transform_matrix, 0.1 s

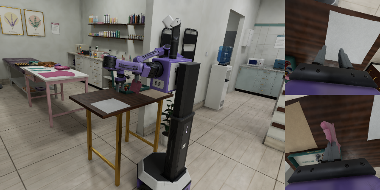R 458 -18 166, 1 0 -100, 0 100 0, 3. L 415 232 123, 0 0 -100, 0 100 0, 41. Base. Camera -735 1213 579, 63 -71 -31, -73 -68 7
right matrix: -1.000 0.000 0.010 0.458 0.000 1.000 -0.002 -0.018 -0.010 -0.002 -1.000 0.166; gripper: 0.003
left matrix: -1.000 0.000 -0.001 0.415 0.000 1.000 -0.001 0.232 0.001 -0.001 -1.000 0.123; gripper: 0.041
base: 0.000 0.000 0.000

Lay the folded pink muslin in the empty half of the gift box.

right matrix: -1.000 0.000 0.022 0.480 0.000 1.000 0.000 -0.066 -0.022 0.000 -1.000 0.174; gripper: 0.000
left matrix: -1.000 0.000 -0.001 0.415 0.000 1.000 0.000 0.231 0.001 0.000 -1.000 0.123
